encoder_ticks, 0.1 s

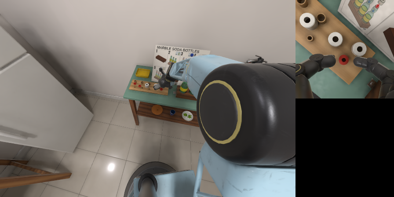R joints -84 34 -3 95 22 28 43, 126 810 53, -10 42 -90, 94 35 6, 36, tips 0 -31 158, 30 124 157, 0 28 160, -30 124 157. Torso joints 335. Base. Head 83 55. Camera -52 275 675, 7 56 -82, 99 -12 0
1089,2439,2017,3132,2302,2369,2542,36,0,-31,158,30,124,157,0,28,160,-30,124,157,335,0,0,2048,2996,2679

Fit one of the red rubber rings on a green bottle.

1086,2438,2013,3132,2294,2369,2538,36,0,-31,158,30,124,157,0,29,160,-30,124,157,335,0,0,2048,2995,2679
